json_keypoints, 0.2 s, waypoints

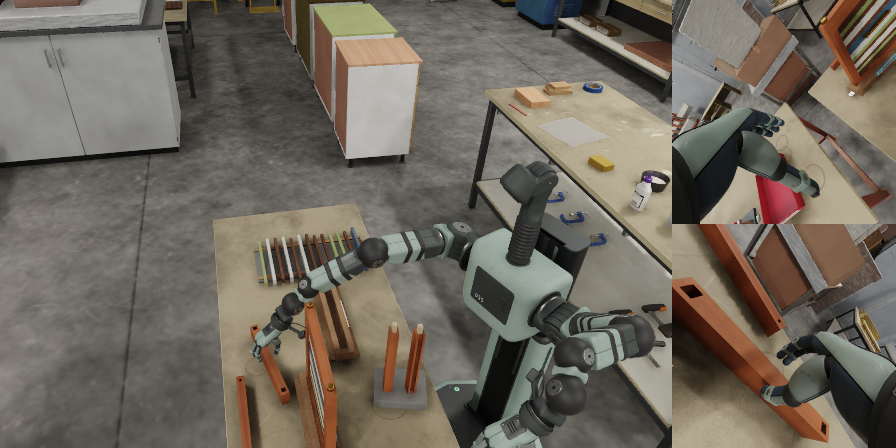R 693 -348 65, 0 0 -100, 99 -12 0, 42, tips 12 12 104, 20 67 105, 5 67 105, -9 34 56. L 539 382 442, 0 0 -100, -95 33 1, 81, tips 13 10 103, 18 -89 104, 3 -89 105, -11 -90 102. Base. Camera 1109 677 1422, -43 -67 -61, -85 53 2
{"right": {"points": [693.1, -348.1, 185.0, 662.4, -344.7, 65.0, 723.9, -352.1, 65.0], "thumb": [12.3, 12.1, 104.3], "index": [19.6, 66.6, 105.4], "middle": [5.1, 66.7, 105.1], "ring": [-8.6, 33.7, 56.0]}, "left": {"points": [539.6, 381.6, 561.8, 491.6, 398.3, 442.0, 586.6, 365.4, 441.5], "thumb": [12.6, 10.3, 103.3], "index": [17.7, -89.0, 104.3], "middle": [3.4, -89.5, 105.3], "ring": [-10.6, -90.1, 102.1]}, "base": [0.0, 0.0, 0.000]}

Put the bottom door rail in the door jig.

{"right": {"points": [692.5, -347.5, 171.1, 661.7, -343.9, 51.1, 723.3, -351.5, 51.1], "thumb": [12.3, 12.4, 104.2], "index": [19.6, 67.1, 105.4], "middle": [5.1, 66.4, 104.8], "ring": [-8.6, 34.4, 55.5]}, "left": {"points": [540.1, 381.4, 561.6, 491.9, 398.2, 441.9, 587.0, 365.3, 441.4]}}
